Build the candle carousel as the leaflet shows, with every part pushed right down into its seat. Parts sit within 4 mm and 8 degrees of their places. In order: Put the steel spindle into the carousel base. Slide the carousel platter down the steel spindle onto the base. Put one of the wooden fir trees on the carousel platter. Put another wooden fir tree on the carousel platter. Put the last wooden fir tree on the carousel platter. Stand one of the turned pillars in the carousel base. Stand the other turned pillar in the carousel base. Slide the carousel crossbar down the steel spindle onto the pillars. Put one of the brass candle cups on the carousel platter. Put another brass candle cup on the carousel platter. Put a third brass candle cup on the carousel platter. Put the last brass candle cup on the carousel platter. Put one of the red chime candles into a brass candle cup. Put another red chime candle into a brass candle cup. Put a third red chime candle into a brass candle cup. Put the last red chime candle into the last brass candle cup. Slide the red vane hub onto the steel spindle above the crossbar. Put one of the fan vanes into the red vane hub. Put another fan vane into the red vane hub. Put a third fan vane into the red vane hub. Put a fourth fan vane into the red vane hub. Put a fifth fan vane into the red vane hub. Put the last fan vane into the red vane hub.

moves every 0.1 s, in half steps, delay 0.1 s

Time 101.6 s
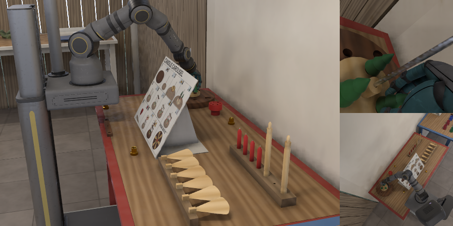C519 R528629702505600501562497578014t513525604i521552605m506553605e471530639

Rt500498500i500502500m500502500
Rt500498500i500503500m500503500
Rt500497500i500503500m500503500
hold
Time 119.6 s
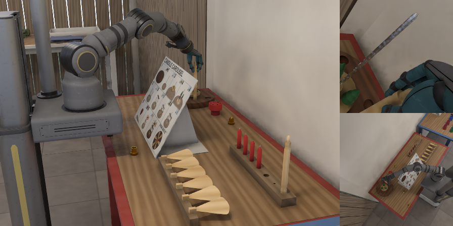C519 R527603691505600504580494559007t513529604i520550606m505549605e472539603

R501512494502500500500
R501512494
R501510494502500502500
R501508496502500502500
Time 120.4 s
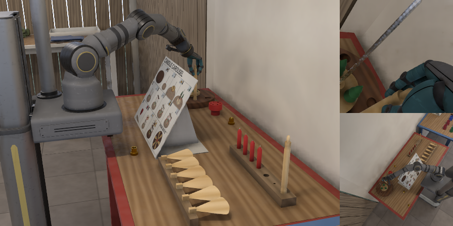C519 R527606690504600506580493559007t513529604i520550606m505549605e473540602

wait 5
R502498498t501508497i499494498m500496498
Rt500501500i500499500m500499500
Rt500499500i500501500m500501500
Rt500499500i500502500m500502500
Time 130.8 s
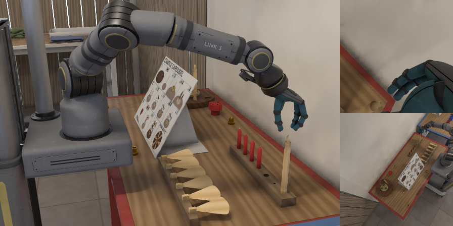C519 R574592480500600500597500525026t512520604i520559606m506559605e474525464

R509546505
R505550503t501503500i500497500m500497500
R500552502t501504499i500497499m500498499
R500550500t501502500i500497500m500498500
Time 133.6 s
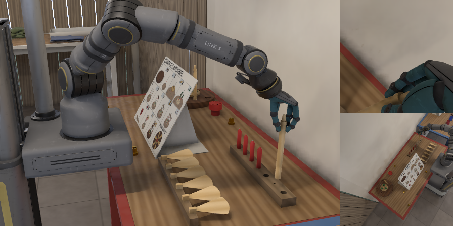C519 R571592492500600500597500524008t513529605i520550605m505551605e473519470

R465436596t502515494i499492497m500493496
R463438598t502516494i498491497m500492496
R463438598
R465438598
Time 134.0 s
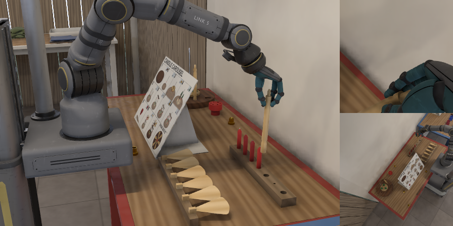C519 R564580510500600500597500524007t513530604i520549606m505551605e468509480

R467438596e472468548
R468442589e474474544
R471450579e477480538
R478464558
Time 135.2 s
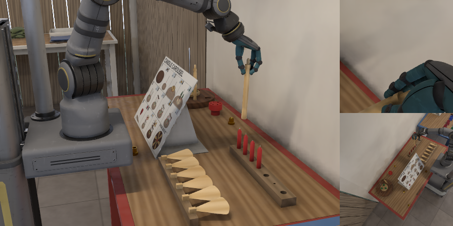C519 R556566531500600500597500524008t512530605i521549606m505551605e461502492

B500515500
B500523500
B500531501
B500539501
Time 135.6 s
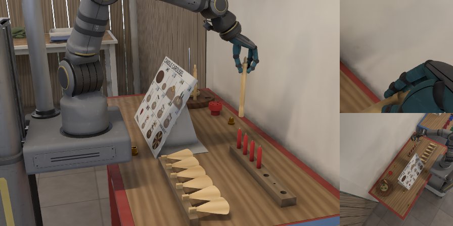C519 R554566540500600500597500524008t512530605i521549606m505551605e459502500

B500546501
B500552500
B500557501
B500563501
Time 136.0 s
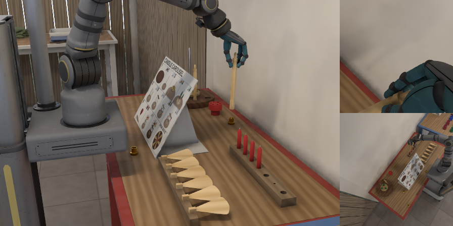C519 R549566561500600500597500525008t512530605i521549606m505551605e454502521

B500567501
B500570501
B499572501
B499574501
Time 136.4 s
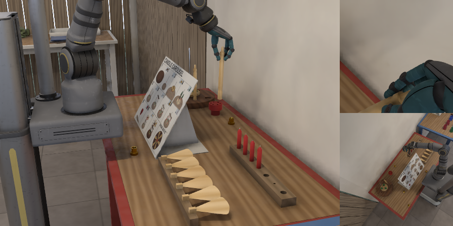C519 R542566590500600500597500525008t512530605i521549606m505551605e447502549

R500498500 B500574501
B500574501
B500572501
B500570501
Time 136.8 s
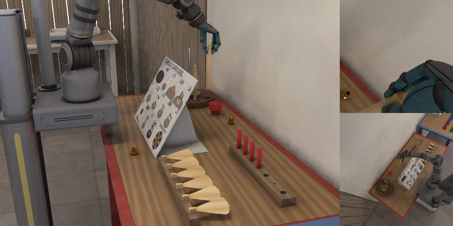C519 R534566620500600500597500525008t512530605i521549606m505551605e439502579

B500567501
B500563501
Rt503512496i498493497 B500557501
B500552501
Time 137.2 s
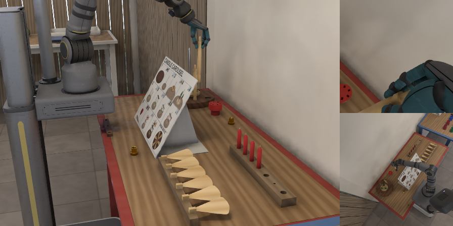C519 R527566646500600500597500525007t512530605i521549606m505551605e433502605

B500546501
B500539500
B500531500
B500523500
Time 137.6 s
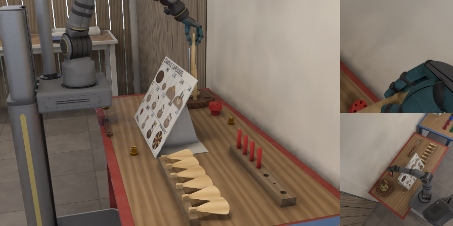C519 R523566663500600500597500526008t513529605i520549605m505550605e429502621

B500515500
B500508500
hold
hold
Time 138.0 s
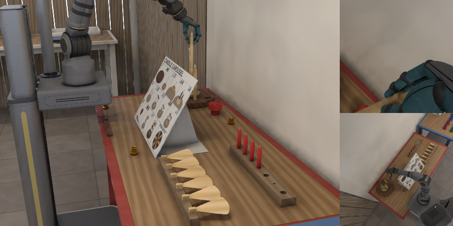C519 R522566667500600500597500526008t513529605i520549605m505550605e428502626

hold
hold
R495496509
R486492520
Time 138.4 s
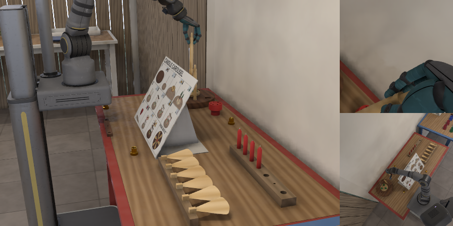C519 R522566667500600500597500526008t513529605i520549605m505550605e428502626

R471486544
R462484567t501512496
R459486592
R463494607
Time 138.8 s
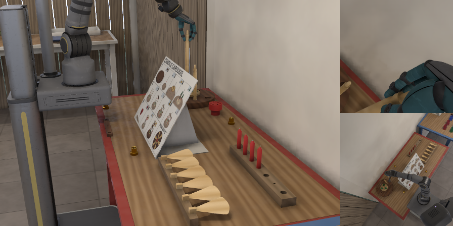C519 R515564678500600500597500526008t513529605i520549605m505550605e424500632

R474504616
R485518617502502500500t501513495i498492497m500494497
R494534616t502515495m500493497e568526526
R502548611t502517494i498491497e577534535
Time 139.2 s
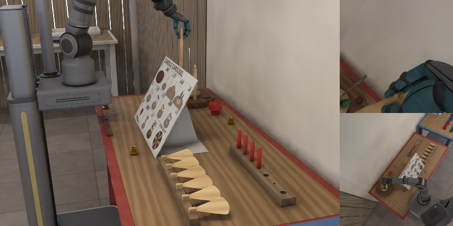C519 R512566699500600501597500525007t513530605i520549605m505550605e431502638

R511562603502500498500e580542542
R516574595m500492496
R518588582t502516494
R519596568
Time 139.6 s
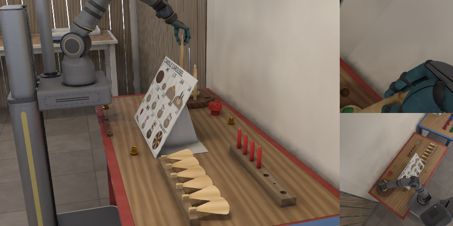C519 R514579717500600501597500524007t513530604i520549606m505551605e445510646

R516598548502502498500
R512592531
R506572515
R503550506
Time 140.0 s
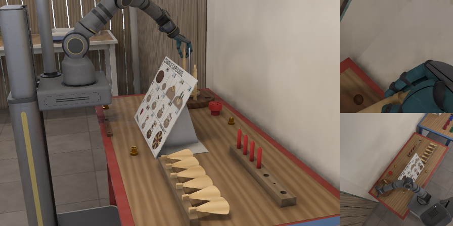C519 R516596725501600501597499523007t513530604i520549605m505551605e452518654

R502524500t502514495i498492497m500493497
Rt502511496i498493497m500494497
hold
R500498498
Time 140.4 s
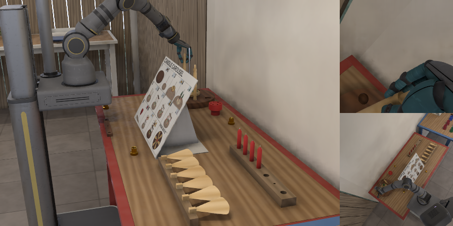C519 R516599725501600502597498524008t513529605i520549605m506551605e453519655

Rm500495498
hold
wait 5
R501500496e505504493
R501502494
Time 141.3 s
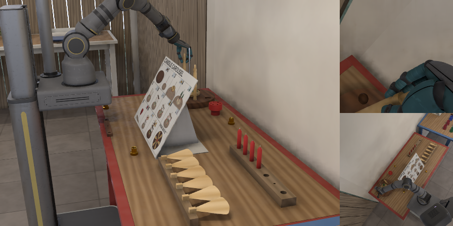C519 R516599725501600502597498524008t513529604i520549605m506551605e453519655

R501506492
R501506492
R499508494
R499506496
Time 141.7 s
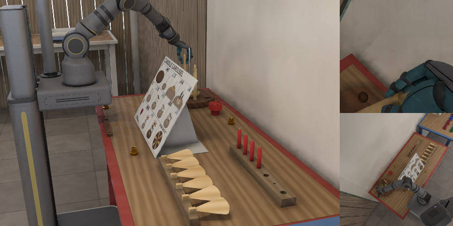C519 R516600724501600502597498524008t513529604i520549605m506551605e453520654

R500508498
R502508500
R502508500498500500500
R500508500
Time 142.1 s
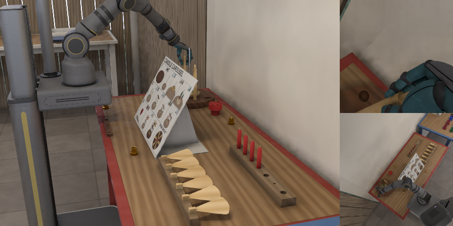C519 R516602724501600501597498524008t513529604i520549605m506551605e454520655

R500510500
R500510500498500500500
R500510502
R500510502
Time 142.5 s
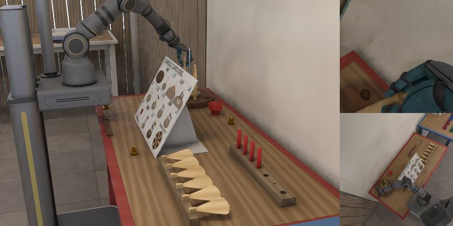C519 R516604724501600500597499524008t513529604i520549605m506551605e454521656

R500510502498500500500
R500510500
R500508500t502512496i499494498
R500506500
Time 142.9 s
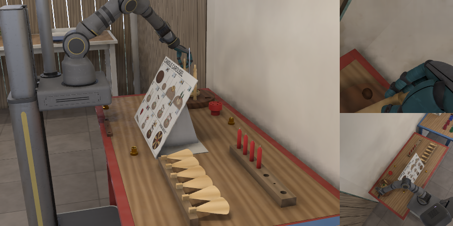C519 R516606725501600499597499524008t513529604i520549605m506551605e455522657

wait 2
Rt501510497i499495499
Rt500503499i499498499m500498499
R500500498t500499500i500501500m500501500
Rt500499500
Rt500498500i500502500m500502500
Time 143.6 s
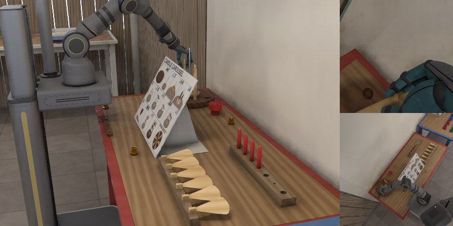C519 R516606725501600499597499524010t513528605i520550605m506551605e455523657

Rt500498500i500503500m500503500
Rt500495500i500505500m500505500
hold
Rt500497500m500502500
hold
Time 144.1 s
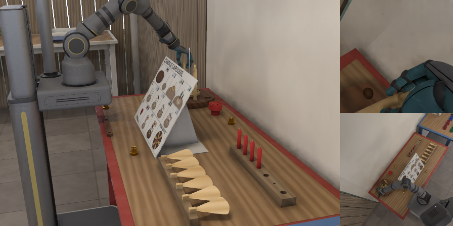C519 R516606725501600499597499524020t512523605i520555605m506557605e455523657

Rm500499500
hold
hold
hold
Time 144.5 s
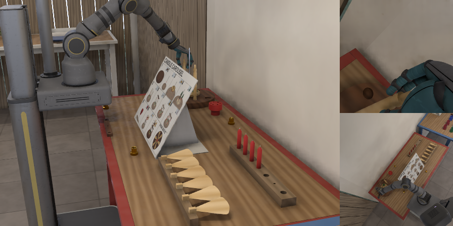C519 R516606725501600499597499524020t512523605i521556605m506556605e455523657

hold
hold
R502486500i499501500m500501500
R502474500t500497500i499503500m500503500
R502454498
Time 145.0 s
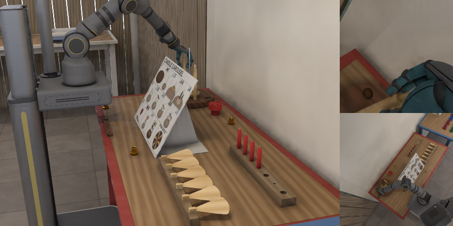C519 R516604725501600499597499524022t512522605i520557605m506557605e454522657

R500442498i500502500
R500436498
R498440500t500498500i500502500m500502500
R488454500t500496500i500505500m500505500
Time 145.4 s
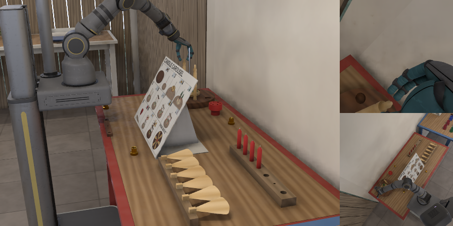C519 R516594725501600499597499524027t512519605i520559605m506559605e452518655

R472470502
R442480505
R416486509e461464493
R395486511502500500500e451460492
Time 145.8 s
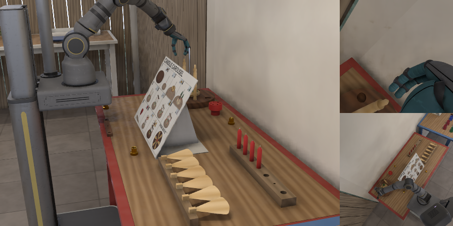C519 R507589726501600499597499524034t512516605i520563605m506564605e446513654

R385488513504500501500e445458493
R379490513e441460497
R379492513504500503500
R389494512504500503500
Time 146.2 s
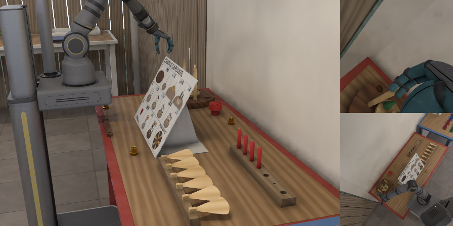C519 R485587729501600502597499524035t512516605i520563605m506564605e436505653

R401494511504500503500
R424494508
R452496504502500502500
R476498501
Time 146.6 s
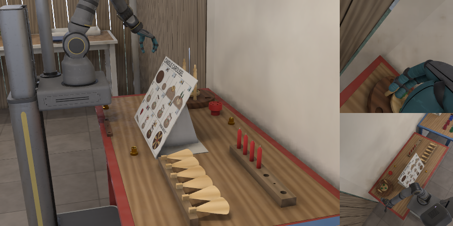C519 R470587730500600504597499524035t512516605i520563605m506564605e428502653

hold
hold
hold
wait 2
B500498500
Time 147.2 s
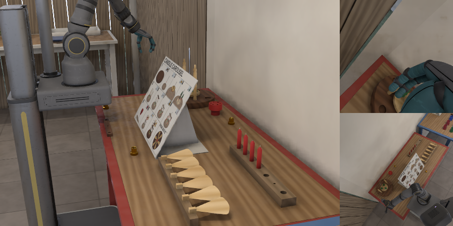C519 R469587730499600505597499524035t512516605i520563605m506564605e427502653

B498492500
R502498498 B496483500
B494473500
B493464500
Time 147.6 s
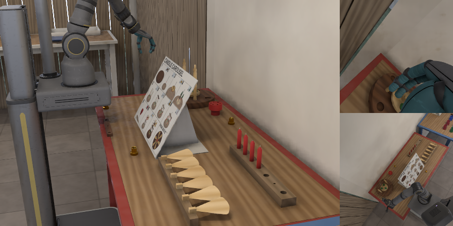C519 R469587726499600505597499524035t512516605i520563605m506564605e427502649

B491456500
B489449500
B488443500
B487438500
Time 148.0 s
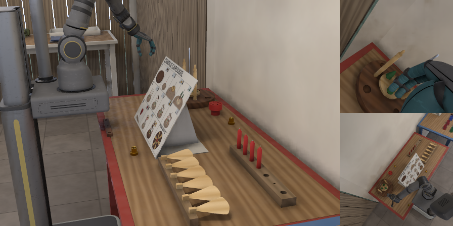C519 R470587703499600505597499524035t512516605i520563605m506564605e428502625

B486433501
B485431501
B485430500
B485430500
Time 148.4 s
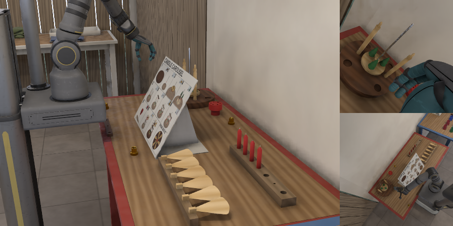C519 R471586674499600505597499524035t512516605i520563605m506564605e430502596

B486430500
B486433500
B487437500
B488443500
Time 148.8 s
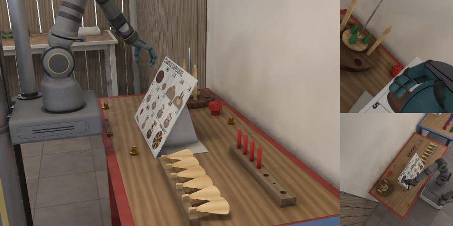C519 R472586645499600505597499524035t512516605i520563605m506564605e431502567

B489449500
B491456501
B493464501
B494473500
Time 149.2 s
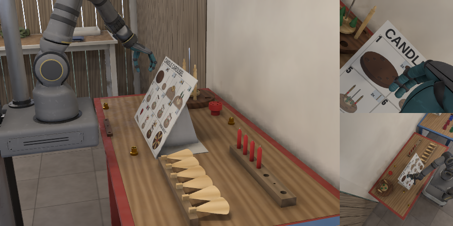C519 R473586625499600505597499524035t512516605i520563605m506564605e432502548

B496482500
hold
hold
hold
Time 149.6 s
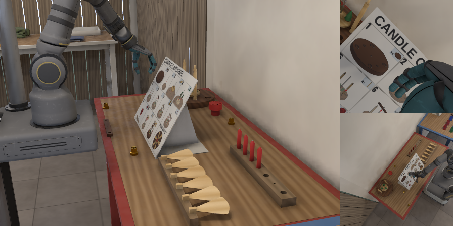C519 R473586621499600505597499524035t512516605i520563605m506564605e432502543

hold
hold
hold
hold
R490508497
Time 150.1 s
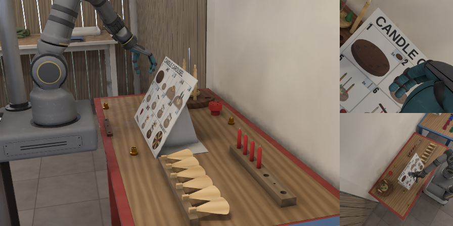C519 R473587621499600505597499524035t512516605i520563605m506564605e432502543

R477518497502500500500
R453538496504500501500
R431556494504500501500
R414572490506500501500
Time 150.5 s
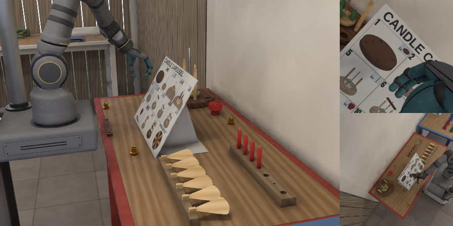C519 R466593621499600507597499524035t512516605i520563605m506564605e431502545

R406582487506500501500
R406588485506500503500
R406592485506500503500
R411596485506502503500e534542566
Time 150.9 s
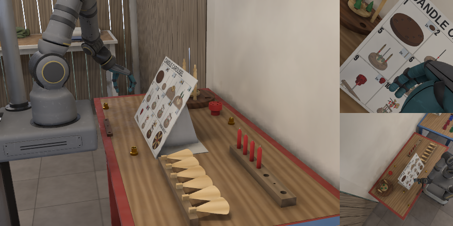C519 R451606619498599510597499524035t512516605i520563605m506564605e432503550

R417598482e536556578
R431600482504502503500
R445596483504500501500
R466576486504500501500
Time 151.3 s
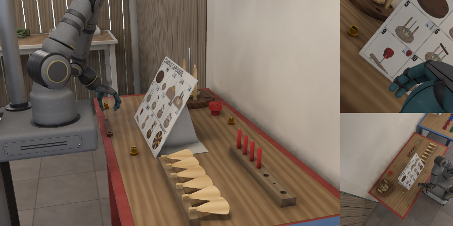C519 R435627616497599513597500523035t512516605i520563605m506564605e439516567

R485552490
R495526495
hold
hold
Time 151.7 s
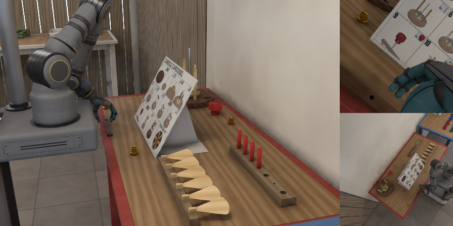C519 R432634615497599514597500523035t512516605i520563605m506564605e440521572

hold
R508506501
R512516503t501504500i500497500m500497500
R516530502500498500500i500498500m500499500
R516540502t501510498i500496499m499496499
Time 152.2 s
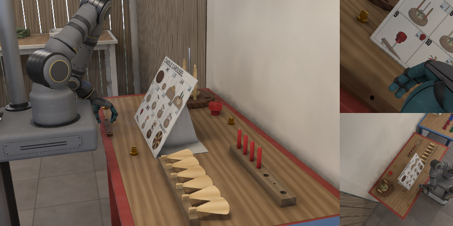C519 R434636615497599514597500523032t512517605i520562605m506562605e441524573

R512540501t500501500i500499500m500499500
R506530499t500506498i500496499m500496499
R502516500t500497501i500499501m500499501
Rt500503500i500498500m500498500
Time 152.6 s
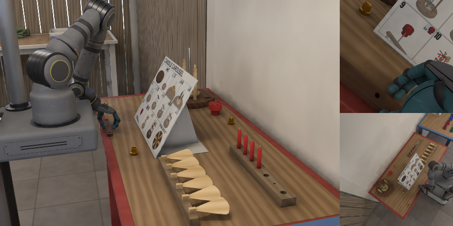C519 R435643616497599514597500524023t513523604i520559605m506560605e443529577

Rt501509498i500496499m500495499
Rt500501500i500497500m500498500
Rt500499500i500496500m500496500
Rt500502500i500499500m500498500
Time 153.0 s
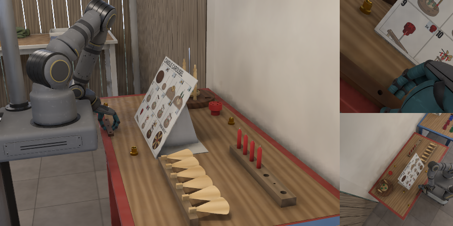C519 R436643616497599514597500524020t513525604i520557605m506557605e443529577

R500500498t501512497i499496499m500496499
Rt502519494i499494498m499494497
Rt501517494
Rt501516495i499491498m499491497
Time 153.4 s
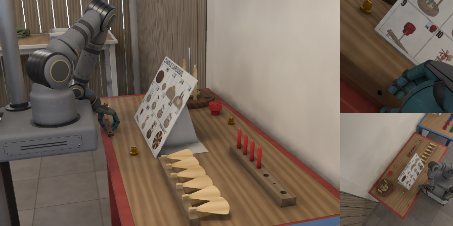C519 R435643616497599514597500524017t513526604i519556605m506557605e443529577

hold
hold
Rm500492497
R502498498
